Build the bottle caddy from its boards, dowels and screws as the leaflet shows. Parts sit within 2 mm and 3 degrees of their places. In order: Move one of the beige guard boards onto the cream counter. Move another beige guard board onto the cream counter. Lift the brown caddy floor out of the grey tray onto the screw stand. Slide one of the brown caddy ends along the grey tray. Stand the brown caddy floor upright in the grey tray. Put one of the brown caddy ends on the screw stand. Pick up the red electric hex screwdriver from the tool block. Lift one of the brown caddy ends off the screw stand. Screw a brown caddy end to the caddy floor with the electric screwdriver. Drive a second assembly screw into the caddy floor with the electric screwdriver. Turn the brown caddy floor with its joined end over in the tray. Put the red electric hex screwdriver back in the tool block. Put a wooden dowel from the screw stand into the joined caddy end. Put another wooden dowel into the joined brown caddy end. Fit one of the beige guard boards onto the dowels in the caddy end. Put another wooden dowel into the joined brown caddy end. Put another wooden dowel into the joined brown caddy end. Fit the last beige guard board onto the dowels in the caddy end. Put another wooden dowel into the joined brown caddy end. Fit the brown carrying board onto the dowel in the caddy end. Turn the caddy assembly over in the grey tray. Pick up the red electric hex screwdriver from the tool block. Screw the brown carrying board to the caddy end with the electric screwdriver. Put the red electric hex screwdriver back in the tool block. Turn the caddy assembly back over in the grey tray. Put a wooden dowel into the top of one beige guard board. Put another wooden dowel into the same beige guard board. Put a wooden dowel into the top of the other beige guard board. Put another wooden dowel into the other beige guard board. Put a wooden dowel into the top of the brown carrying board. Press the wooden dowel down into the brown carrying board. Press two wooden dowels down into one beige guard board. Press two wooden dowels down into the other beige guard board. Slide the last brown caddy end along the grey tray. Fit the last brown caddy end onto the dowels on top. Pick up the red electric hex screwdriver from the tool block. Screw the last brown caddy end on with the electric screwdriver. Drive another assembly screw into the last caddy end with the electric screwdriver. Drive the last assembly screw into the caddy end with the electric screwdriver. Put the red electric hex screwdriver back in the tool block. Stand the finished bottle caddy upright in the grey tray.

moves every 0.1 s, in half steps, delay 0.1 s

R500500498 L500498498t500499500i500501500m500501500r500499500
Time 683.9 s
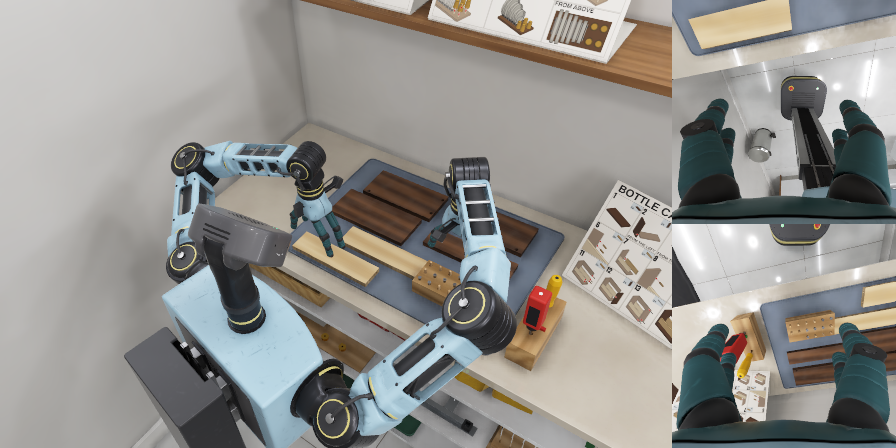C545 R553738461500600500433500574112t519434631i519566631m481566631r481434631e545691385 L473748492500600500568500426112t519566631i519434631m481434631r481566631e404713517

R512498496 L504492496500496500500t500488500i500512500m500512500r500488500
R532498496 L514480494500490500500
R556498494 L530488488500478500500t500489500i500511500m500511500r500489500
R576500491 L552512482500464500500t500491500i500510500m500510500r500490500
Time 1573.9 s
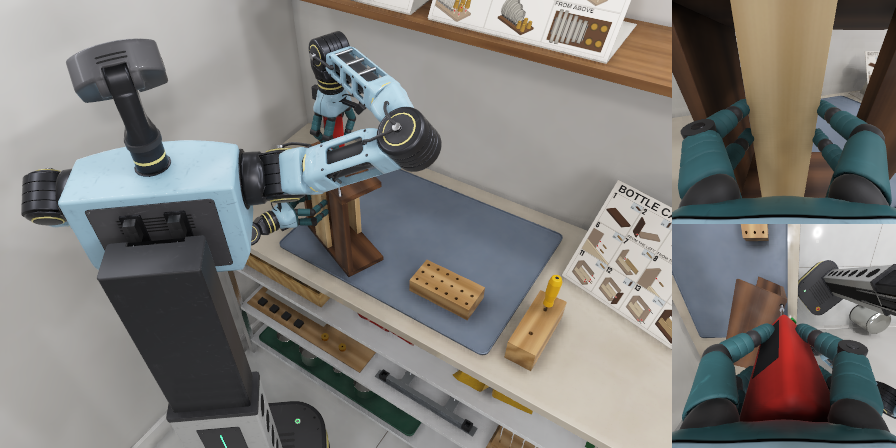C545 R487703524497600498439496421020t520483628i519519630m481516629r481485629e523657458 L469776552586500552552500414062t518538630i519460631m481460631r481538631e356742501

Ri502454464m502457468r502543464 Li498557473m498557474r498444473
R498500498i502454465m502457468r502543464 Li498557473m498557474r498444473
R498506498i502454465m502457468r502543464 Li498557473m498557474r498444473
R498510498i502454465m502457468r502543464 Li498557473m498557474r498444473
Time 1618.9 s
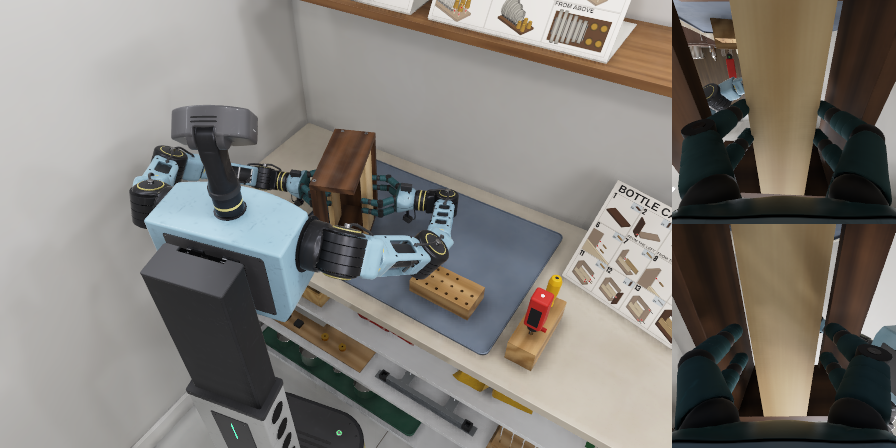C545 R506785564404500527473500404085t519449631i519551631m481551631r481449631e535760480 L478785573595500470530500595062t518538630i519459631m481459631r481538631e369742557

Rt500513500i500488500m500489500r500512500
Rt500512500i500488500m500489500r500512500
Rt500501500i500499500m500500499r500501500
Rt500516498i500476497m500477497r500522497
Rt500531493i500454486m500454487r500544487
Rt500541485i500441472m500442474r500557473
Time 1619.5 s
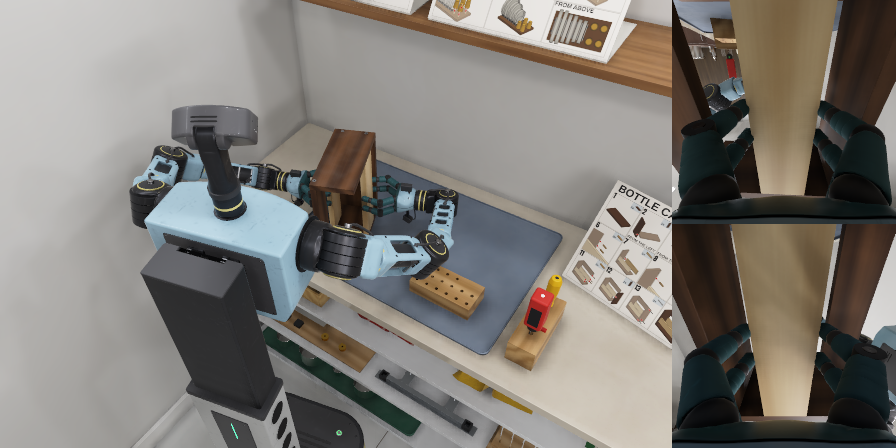C545 R506785564404500527473500404064t519461631i519541631m481541631r481461631e535760480 L478785573595500470530500595062t518538630i519459631m481459631r481538631e369742557

Rt500541486i500442473
Rt500540486
Rm500443474r500555474
R496496494500500500500
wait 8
R496486494 L496488492
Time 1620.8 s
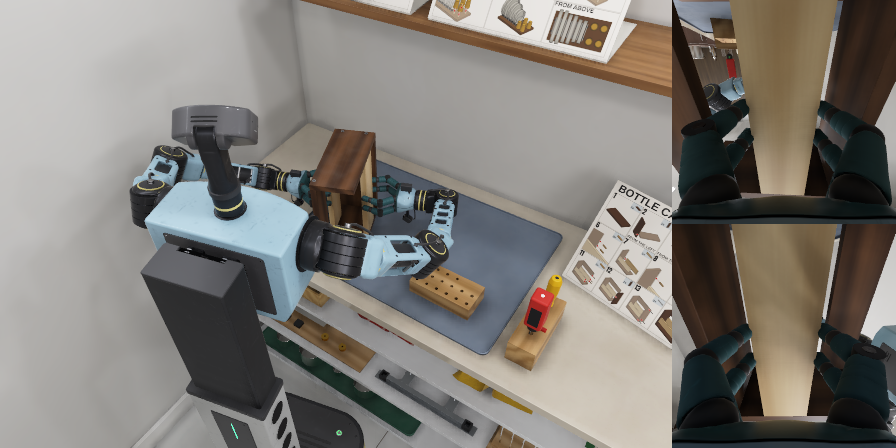C545 R506785564404500527473500404062t519462630i519540631m481540631r481462631e535760480 L478785573595500469531500595062t518538630i519459631m481459631r481538631e369742557

R496474494496500502500 L496476492498500500500
R494458496486502504500 L494460494488502502500t501462489i499558471m499557472r499445474
R494448498474502508500 L494448498474502506500
R492448500460504512500e524482486 L492448502460504510500
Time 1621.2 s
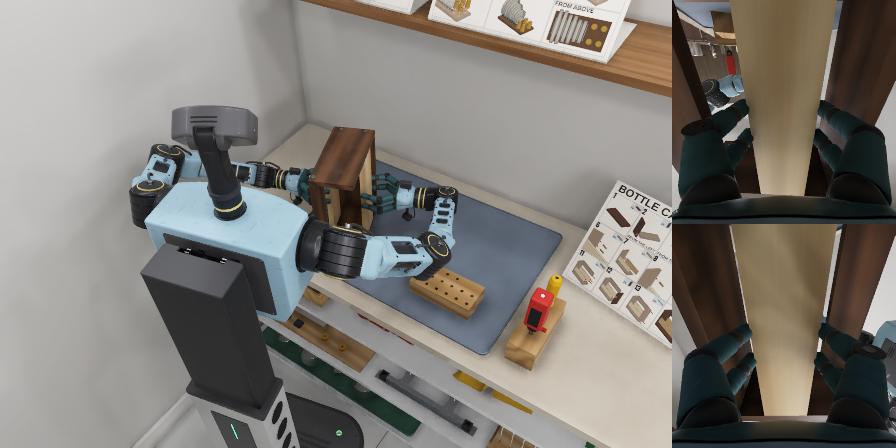C545 R506781564404500527473496404062t519462630i519541631m481541631r481462631e536760479 L477782572595500469531504595062t519538630i519459631m481459631r481538631e367741557

R490450500450504516500 L490450504450506514500
R488460500444506518500 L490460504446506516500
R488470500442506518500 L488470502442506518500e508472508
R488482500442506518500 L488482502442506518500e516478508
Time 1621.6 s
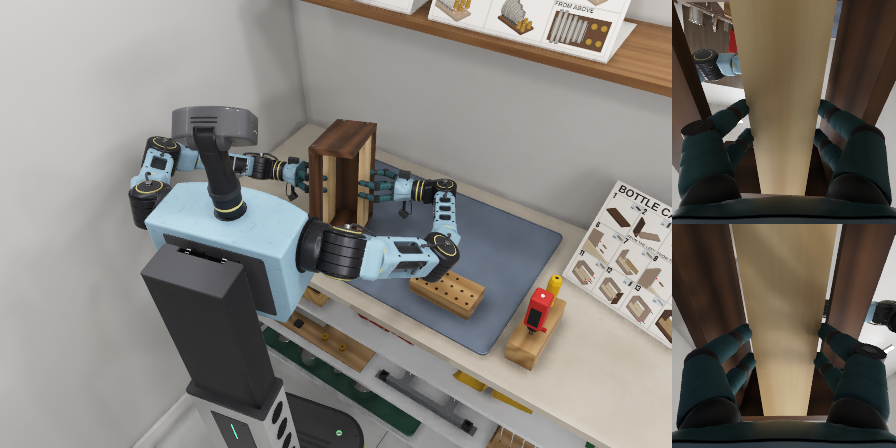C545 R504774565404500529473466410062t519462630i519541631m481541631r481462631e540757475 L476775573595499467531534589062t519538630i519459631m481460631r481538631e366736559

R488490500442504518500 L488492502442506518500i499557471m499557473r499445473e516484506
R488500500442504520500 L490500502444506518500e520494506
R488508500442506520500 L490508502442506518500e522500504
R488516498442506520500 L490516502444506518500e526504504
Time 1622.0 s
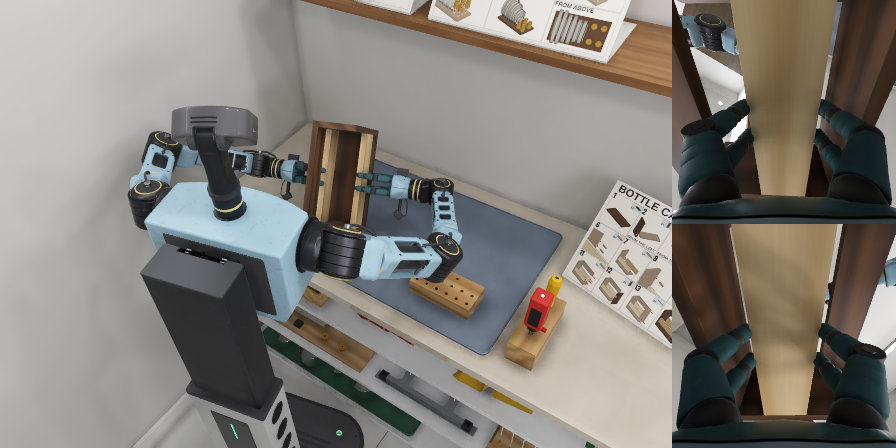C545 R502774565405500532476434429062t519462630i519540631m481540631r481462631e542756474 L474774574594498465528566570062t519539630i519460631m481460631r481539631e367733560

R488524498444506520500 L488524502444506520500
R488534498444504520500 L488534502444506520500
R488542498444504522500 L488542502444506520500
R488552500444504522500 L488552502444506520500
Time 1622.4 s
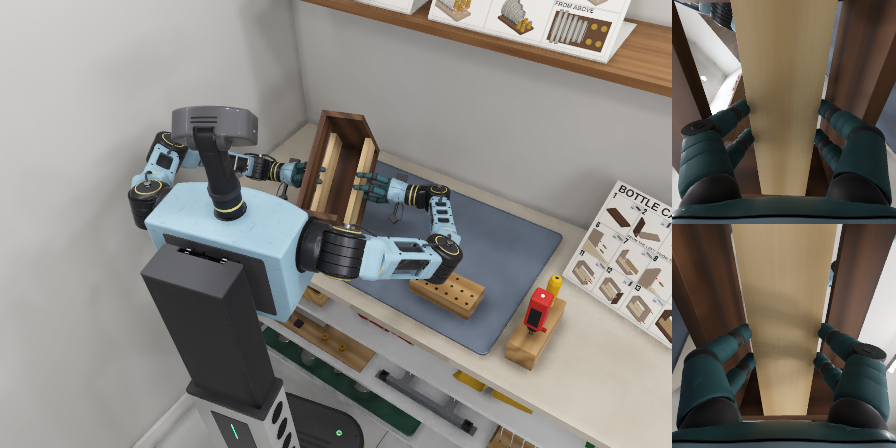C545 R501779566406500534484412456062t519462630i519540631m481540631r481462631e542756473 L473779575593497463520588543062t519539630i519460631m481460631r481539631e371734560

R486558500444504522500 L488558504444504520500
R488560498448504520500 L490560502448504520500
R488560496452504518500 L490560500454504518500
R490554496466504514500 L492554498466504512500
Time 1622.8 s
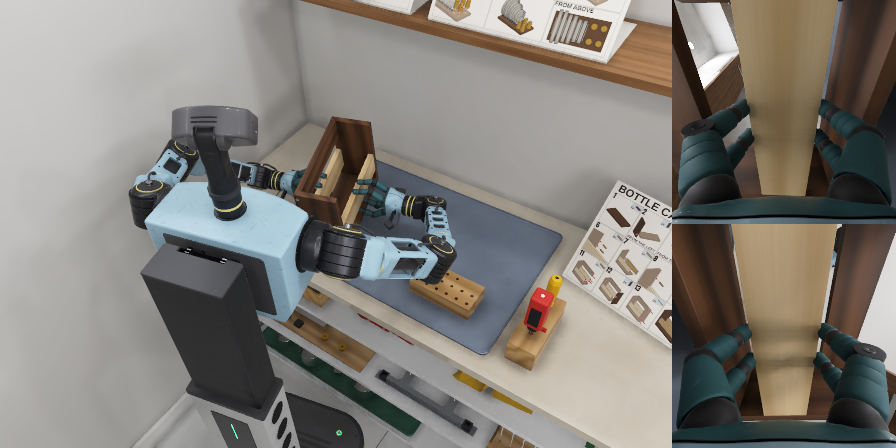C545 R499789566407500537495401488062t519462630i519540631m481540631r481461631e539759475 L471790577593496462509599511062t519539630i519460631m481460631r481539631e376740559

R494544496480502508500 L494544498480502508500
R496528496 L496530496t499460489i499556472m499555474
R498516496 L498516496
R496508496 L498510496
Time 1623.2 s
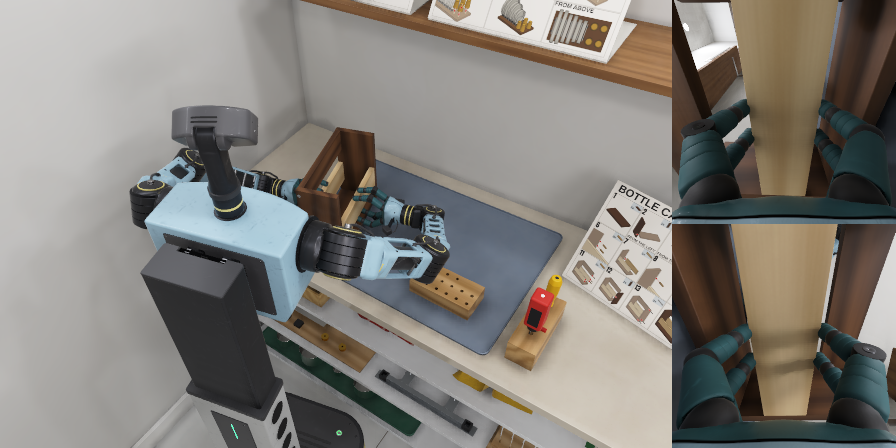C545 R498797566407501538500400501062t519462630i519540631m481540631r481461631e536761478 L471798577592496462504600498062t519539630i519460631m481461631r481539631e381746557

R496504496 L498504496
R498502496 L498502496
R498502496t500531492i500453484m500454485r500545484 L498502496t500469493i500546483m500545484r500455484
Rt500511499i500483498m500483498r500516498 Lt500489499i500517498m500517498r500483498
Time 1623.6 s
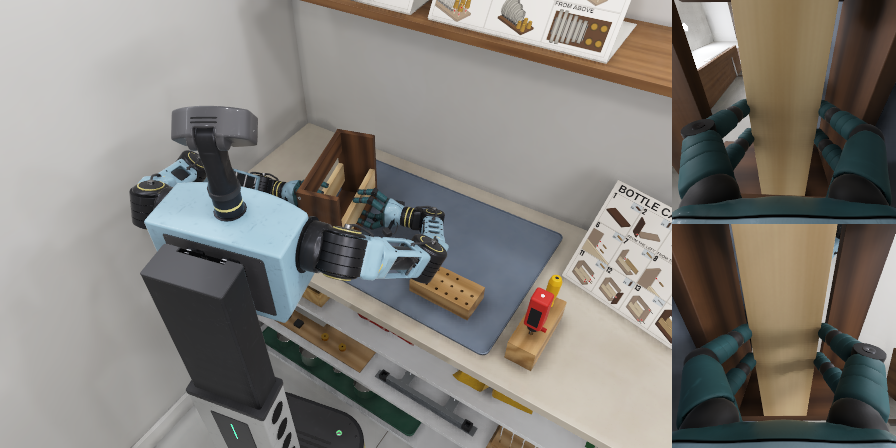C545 R498799566407500538500400500063t519462630i519540631m481540631r481462631e534762479 L471799577592496462504600499062t518539630i519460631m481460631r481539631e383748556

Rt500499500i500501500m500501500r500499500 L496502496t500501500i500499500m500499500r500501500
Rt500497500i500503500m500503500r500497500 Lt500504500i500497500m500497500r500504500
Rt500495500i500504500m500504500r500495500 Lt500506500i500496500m500496500r500506500
Rt500487500i500511500m500510500r500487500 Lt500513500i500490500m500490500r500513500
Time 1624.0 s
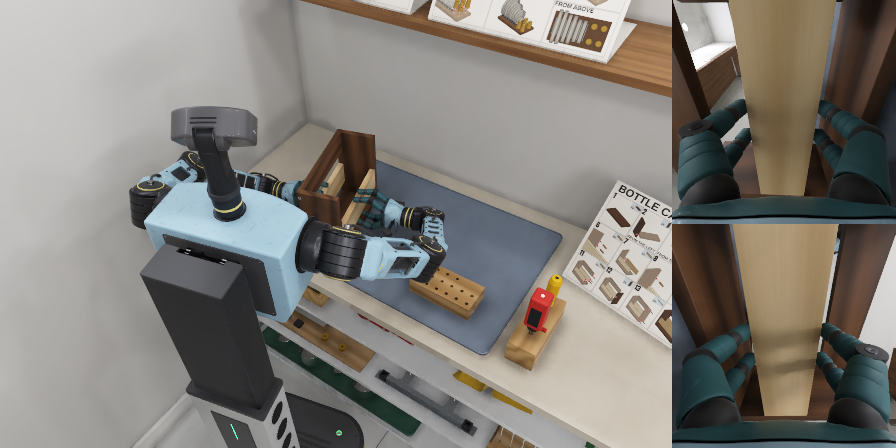C545 R498799566407500538500400500069t519459630i519544631m481544631r481459631e534762479 L471799577592496462504600499069t518541630i519456631m481456631r481541631e383748556

Rt500489501i500511500m500511500r500489500 Lt500509500i500490500m500490500r500510500
Rt500493501i500505500m500506500r500493500 Li500494500m500494500r500506500
R498498498m500501500 Lt500501500i500499500m500499500
Rt500501500i500498500m500498500
hold
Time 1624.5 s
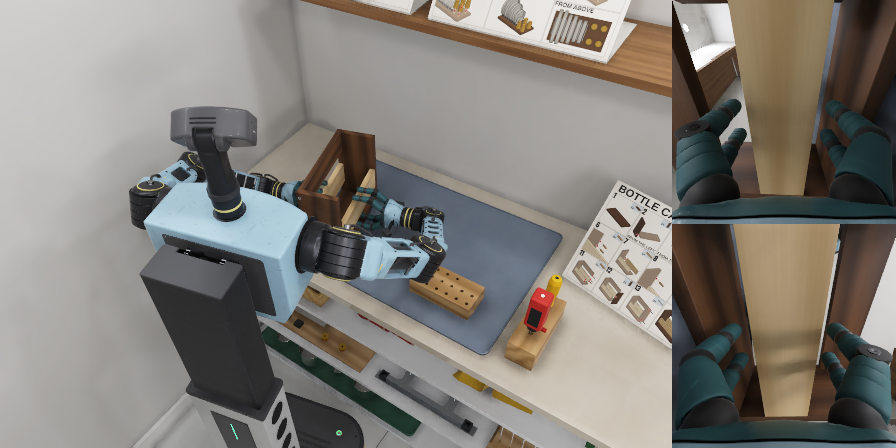C545 R498799566407500538500400500087t519449631i519552631m481552631r481449631e534762479 L471799577592496462504600499087t518551630i519448631m481448631r481551631e383749556

Li500501500
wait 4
R500498496 L498498498
R508498494 L490498502
R520498490 L478500506
R534496484 L464500512
R544496478 L452500516
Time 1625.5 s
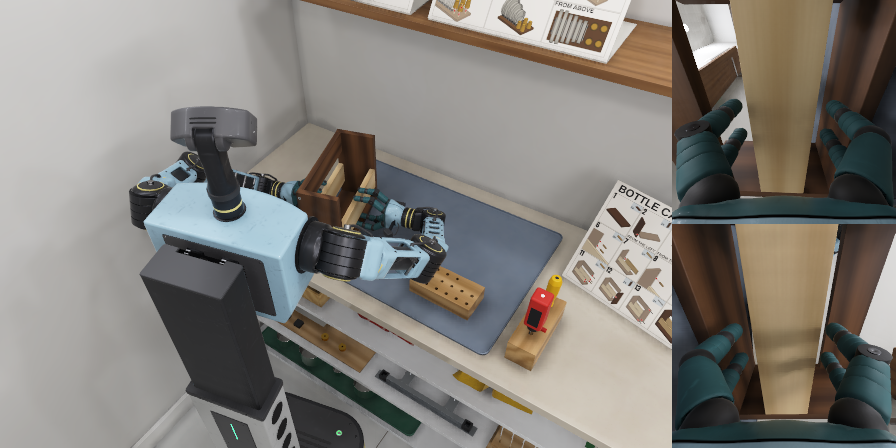C545 R500799566407500538500400500086t519449631i519551631m481551631r481449631e534762479 L469799578592496462504600499087t518552630i519449631m481448631r481551631e383749556

R548498476 L448500518
R546498478 L450500516
R532498484 L466500510
L482500504
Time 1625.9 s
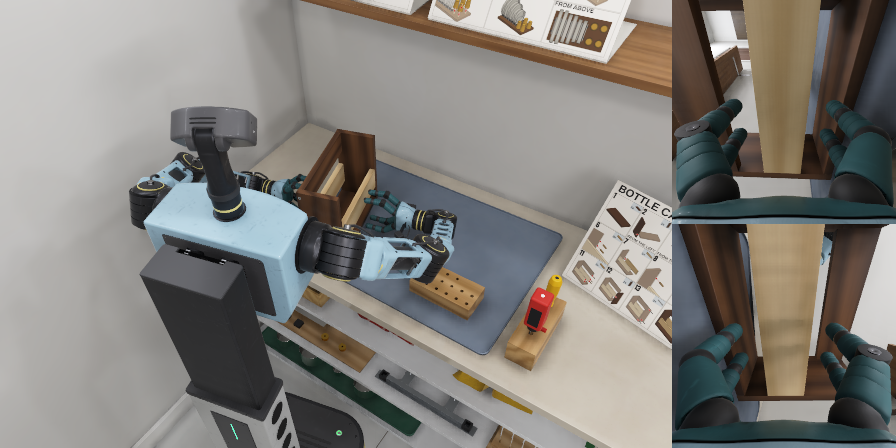C545 R508799562408500538500400500086t519449631i519551631m481551631r481449631e536761478 L461800581592496462504600499087t518552630i519449631m481448631r481551631e379749556

hold
hold
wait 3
R496496498 L500496496
hold
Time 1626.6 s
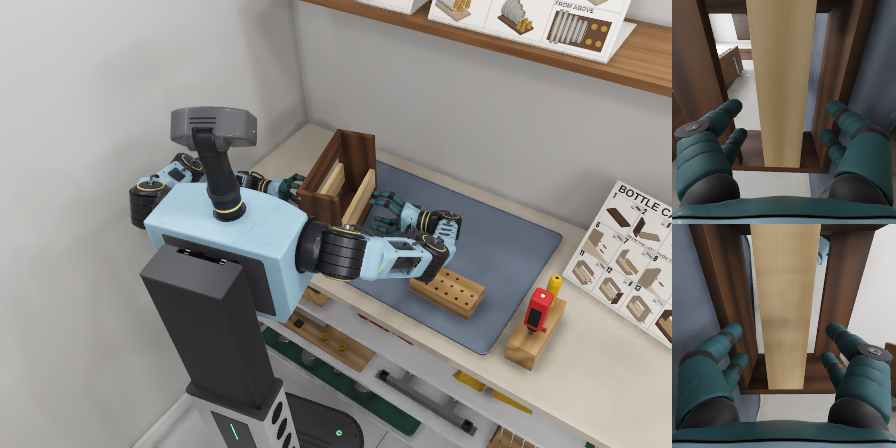C545 R510799561407500538500400500086t519449631i519551631m481551631r481449631e536761479 L459800582592496462504600499087t518552630i519449631m481448631r481551631e379749556

hold
hold
R506484494 L490482500
R514468490 L482468502
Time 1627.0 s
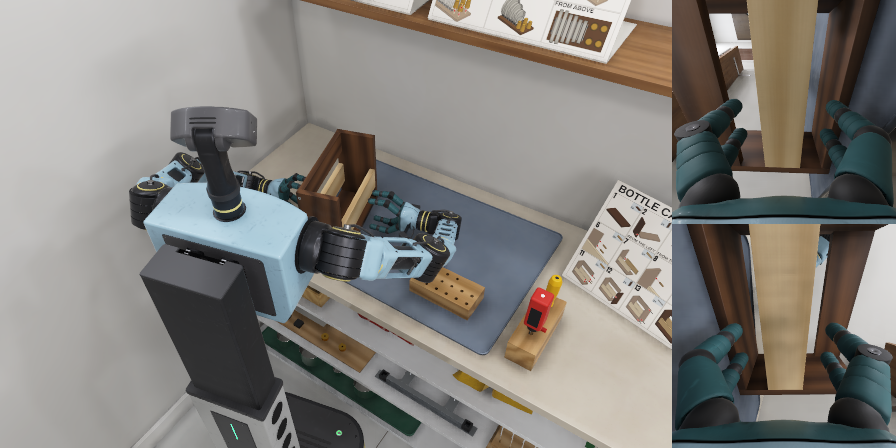C545 R510799562407500538500400500086t519449631i519551631m481551631r481449631e536761478 L459800581592496462504600499087t518552630i519449631m481448631r481551631e378749556

R526448486 L472448508
R532436482 L466438510
R534432482 L464434512e450462506
R530436484 L466438510
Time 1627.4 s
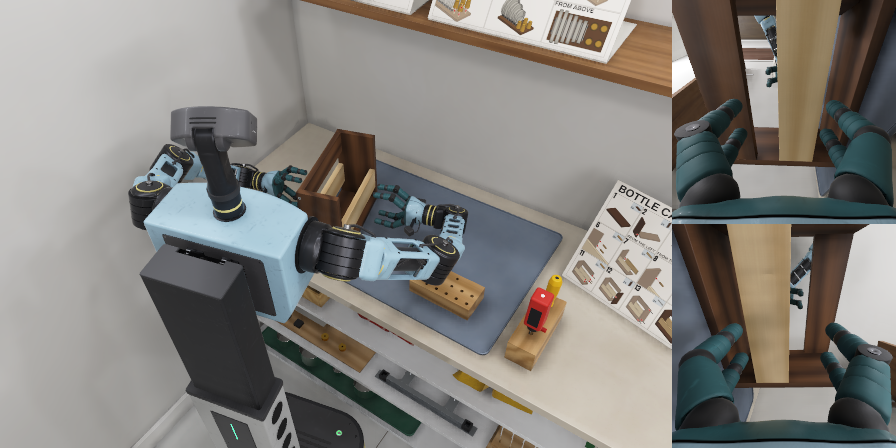C545 R514790560408501538499400500086t519449631i519551631m481551631r481449631e541758474 L455791583592496462504600499087t518552631i519449631m481448631r481551631e372743558

R524448488 L472450508
R518460490 L478462506
L488476504
R504488494 L494488500
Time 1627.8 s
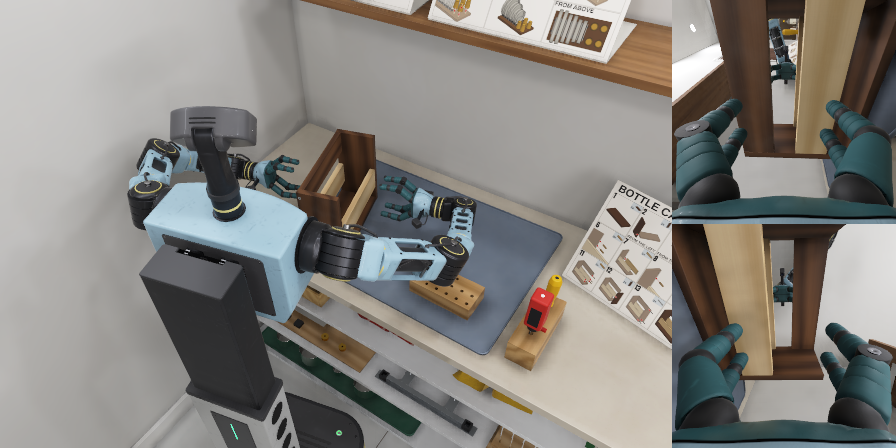C545 R518782558408501538499400500086t519449631i519551631m481551631r481449631e545754470 L450783585592496462504600499087t518552631i519449631m481448631r481551631e364737558

hold
hold
hold
hold
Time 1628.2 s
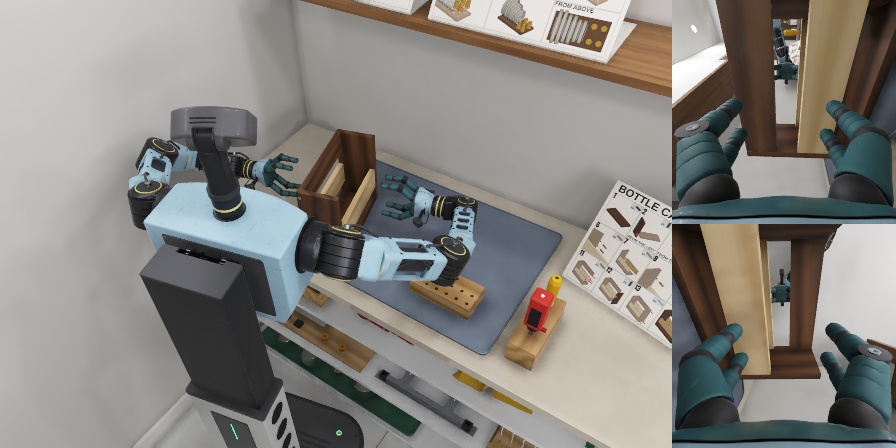C545 R519781558407500538500400500086t519449631i519551631m481551631r481449631e546753469 L450783585592496462504600499087t518552631i519449631m481448631r481551631e364736558

hold
hold
hold
hold
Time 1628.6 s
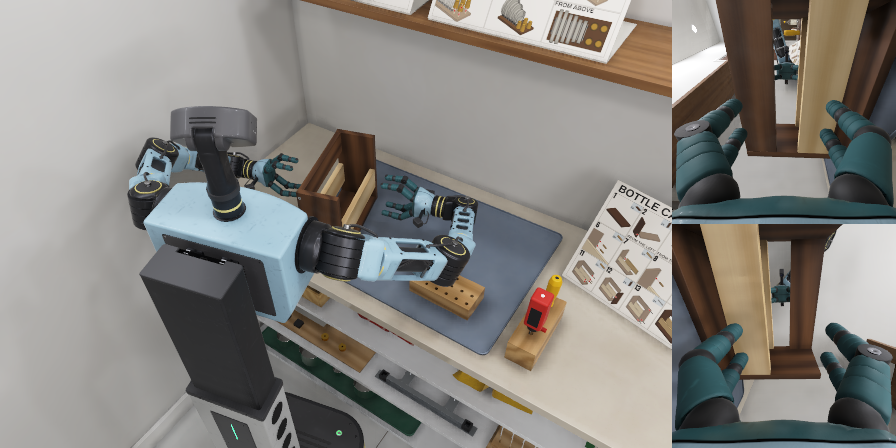C545 R519781558407500538500400500086t519449631i519551631m481551631r481449631e546753469 L450783585592496462504600499087t518552631i519449631m481448631r481551631e364736558

hold
hold
hold
hold
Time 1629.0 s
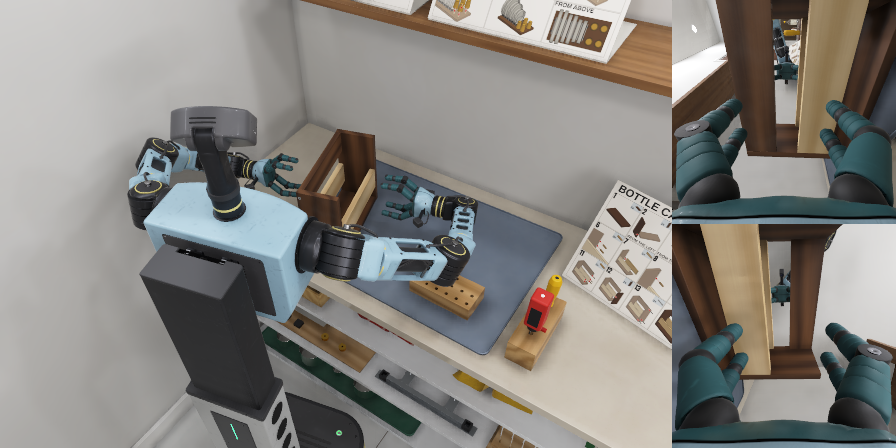C545 R519781558407500538500400500086t519449631i519551631m481551631r481449631e546753469 L450783585592496462504600499087t518552631i519449631m481448631r481551631e364736558

done
